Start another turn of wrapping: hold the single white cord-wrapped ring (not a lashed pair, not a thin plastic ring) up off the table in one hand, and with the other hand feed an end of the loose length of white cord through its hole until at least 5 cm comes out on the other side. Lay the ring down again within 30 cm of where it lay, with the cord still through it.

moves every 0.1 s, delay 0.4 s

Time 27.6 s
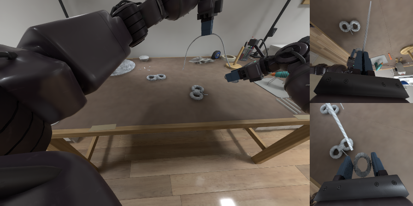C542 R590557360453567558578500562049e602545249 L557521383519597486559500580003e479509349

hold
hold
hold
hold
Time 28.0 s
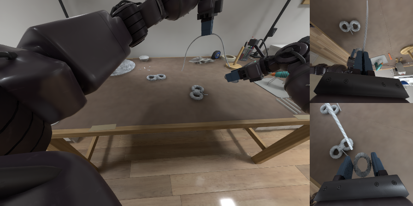C542 R590557360453567558578500562049e602545249 L557521383519597486559500580003e479509349

hold
hold
hold
hold
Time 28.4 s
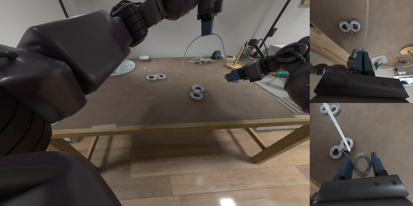C542 R590557360453567558578500562049e602545249 L557521383519597486559500580003e479509349

hold
hold
hold
hold
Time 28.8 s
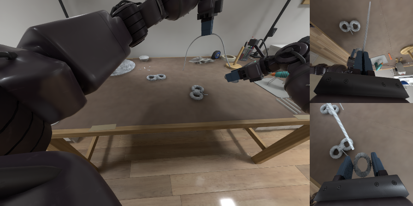C542 R590557360453567558578500562049e602545249 L557521383519597486559500580003e479509349

hold
hold
hold
hold
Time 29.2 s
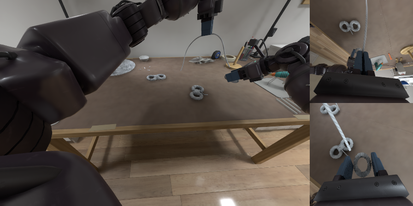C542 R590557360453567558578500562049e602545249 L557521383519597486559500580003e479509349

hold
hold
hold
hold
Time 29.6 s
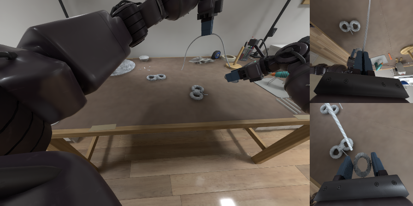C542 R590557360453567558578500562049e602545249 L557521383519597486559500580003e479509349

hold
hold
hold
hold
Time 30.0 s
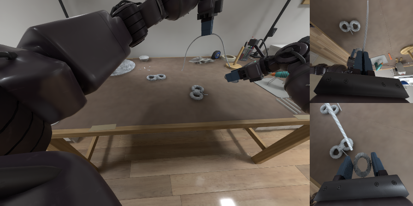C542 R590557360453567558578500562049e602545249 L557521383519597486559500580003e479509349

hold
hold
hold
hold
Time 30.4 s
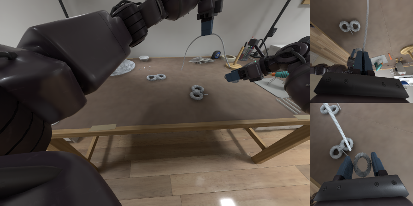C542 R590557360453567558578500562049e602545249 L557521383519597486559500580003e479509349

hold
hold
hold
hold
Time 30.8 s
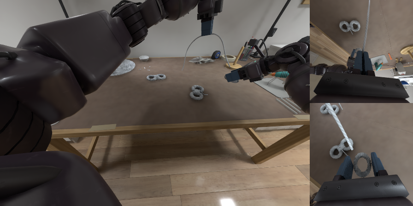C542 R590557360453567558578500562049e602545249 L557521383519597486559500580003e479509349

hold
hold
hold
hold
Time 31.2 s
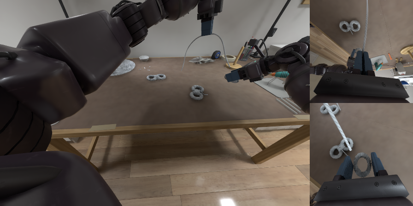C542 R590557360453567558578500562049e602545249 L557521383519597486559500580003e479509349

hold
hold
hold
hold
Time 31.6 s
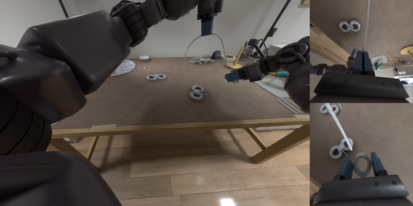C542 R590557360453567558578500562049e602545249 L557521383519597486559500580003e479509349

hold
hold
hold
hold
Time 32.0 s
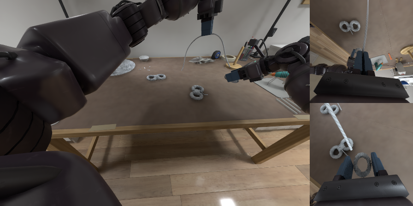C542 R590557360453567558578500562049e602545249 L557521383519597486559500580003e479509349

hold
hold
hold
hold
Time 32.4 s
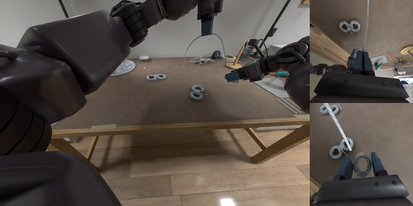C542 R590557360453567558578500562049e602545249 L557521383519597486559500580003e479509349

hold
hold
hold
hold
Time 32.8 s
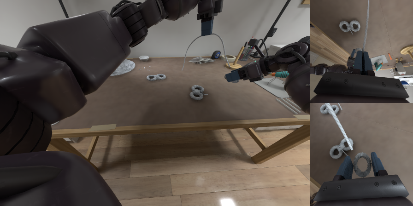C542 R590557360453567558578500562049e602545249 L557521383519597486559500580003e479509349

hold
hold
hold
hold
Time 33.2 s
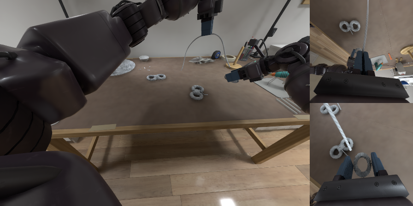C542 R590557360453567558578500562049e602545249 L557521383519597486559500580003e479509349

hold
hold
hold
hold
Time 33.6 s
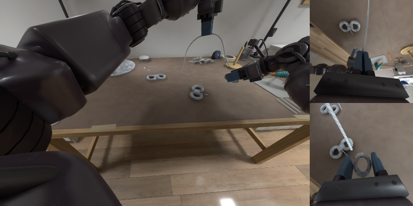C542 R590557360453567558578500562049e602545249 L557521383519597486559500580003e479509349

hold
hold
hold
hold
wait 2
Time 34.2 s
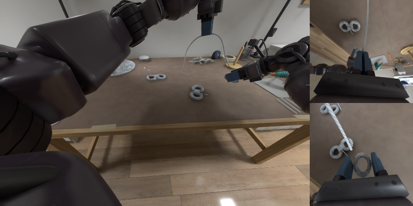C542 R590557360453567558578500562049e602545249 L557521383519597486559500580003e479509349

L501502500
L502503499
L504506498
L506509497
L508512496
L509515496
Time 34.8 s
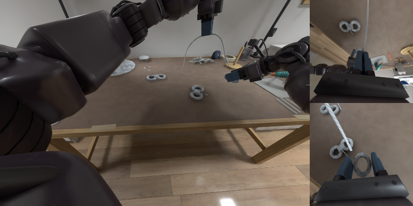C542 R590557360453567558578500562049e602545249 L558521383519597486559500580003e479509349

L508516496
L507516495
L507516495
L507517495
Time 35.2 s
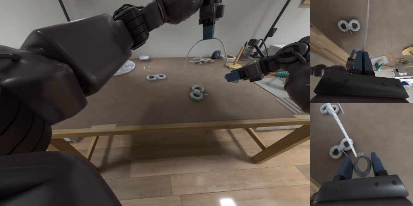C542 R590557360453567558578500562049e602545249 L560526382519597486559500580003e480512349

L508518494
L509520492
L512522490
L514523489e505509499
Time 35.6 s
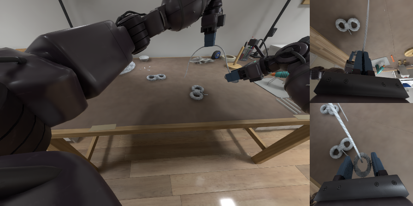C542 R590557360453567558578500562049e602545249 L563533380519597486559500580003e481516349

L515523489
L514521489
L512519490
L510515493
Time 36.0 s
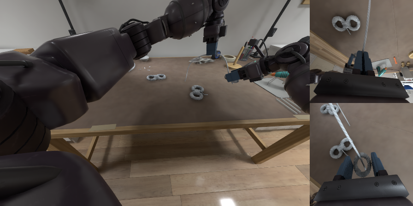C542 R590557360453567558578500562049e602545249 L568542376519597486560500580003e482520349

L507510495
L504505497
L501502499
hold
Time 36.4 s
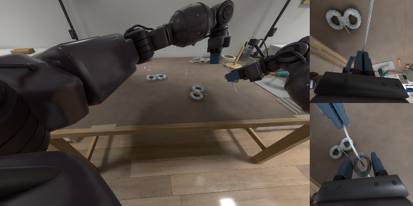C542 R590557360453567558578500562049e602545249 L573550372519597486560500580003e485524348

hold
L500500500
hold
hold
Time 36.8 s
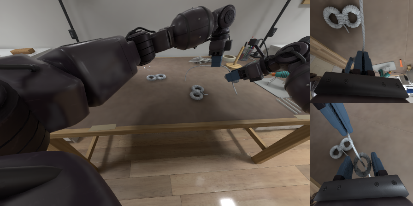C542 R590557360453567558578500562049e602545249 L574551371519597486560500580003e486525348

hold
hold
hold
R499503501 L500504501
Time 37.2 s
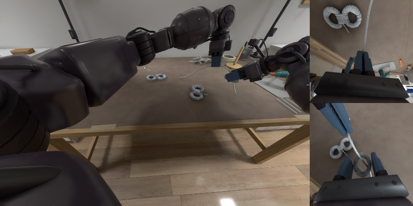C542 R590557360453567558578500562049e602545249 L574551371519597486560500580003e486525348

R499506502 L499508503
R498512505 L498515505
R497516507 L497521508
R495520509499500499500 L496526509
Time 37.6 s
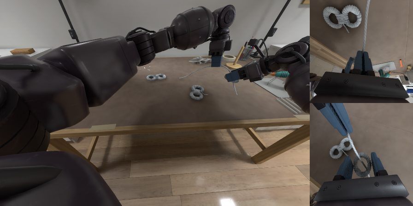C542 R590558360453567558578500562049e601545250 L574551371519597486560500580003e486525348

R494521510 L496529510
R494521511498500498500 L496531510
R494521511498500498500 L496531511
R495520511498500498500 L496530510e498510500
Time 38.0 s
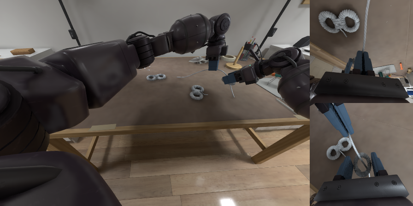C542 R588564363454567557578501562049e598547252 L573559374519597486560500580003e485529348

R496520509 L496527509e498508500
R496516507499500499500 L497522507
R497512505 L498517504
R499507503 L499511501
